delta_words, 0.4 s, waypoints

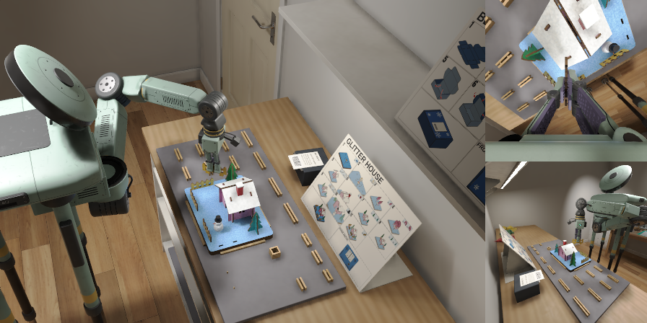R -70 1206 1299, 0 100 0, -27 0 -96, 3. Base. Camera 1405, 1 67 74, 100 -2 0

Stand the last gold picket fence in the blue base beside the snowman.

R right 35 down 11 near 135 ccw 26 close 3
